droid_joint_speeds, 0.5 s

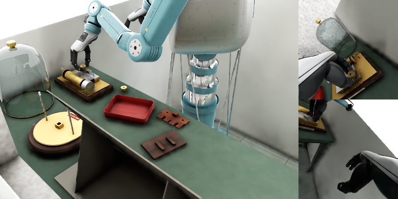R joints -2 13 -43 134 -22 -91 39, 323 -89 95, 0 0 -100, 100 0 0, 55, tips 15 12 124, 21 82 126, 4 82 125. L joints 28 10 -37 97 -18 -112 90, 469 197 70, 0 0 -100, -44 -90 0, 21, tips 15 -29 125, 24 -65 125, 6 -65 125. Torso joints 310. Base. Camera -24 1140 617, 19 -80 -57, -98 -22 -1

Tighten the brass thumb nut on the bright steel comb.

[0.00, 0.00, 0.00, 0.00, 0.00, 0.00, 0.00, 0.42, 0.000, 0.000, 0.000, 0.000, 0.000, 0.000, 0.000, 0.000, 0.000, 0.00, 0.00, 0.00, 0.00, 0.00, 0.00, 0.00, 0.98, 0.003, -0.019, -0.007, -0.002, 0.014, -0.003, 0.000, 0.016, -0.004, 0.000, 0.000, 0.000, 0.000]
